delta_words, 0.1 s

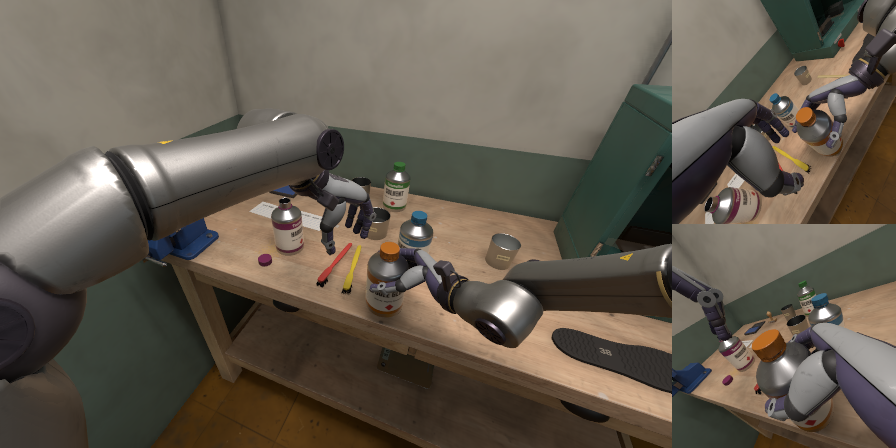R 95 454 447, -82 50 27, 32 1 95, 75, tips 16 12 137, 28 109 139, 6 99 138, -16 102 134. L 19 353 441, 0 100 2, -75 1 -66, 61, tips 18 -14 137, 26 -91 138, 5 -91 138, -15 -88 134. Camera 580, 0 59 81, 100 0 0

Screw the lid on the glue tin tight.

R right 48 away 14 cw 1 tipright 1 close 15t503533494i503491502m499486498r498496500 L left 30 down 13 away 8 ccw 9 open 2t500501500i500500500m500500500r500497500
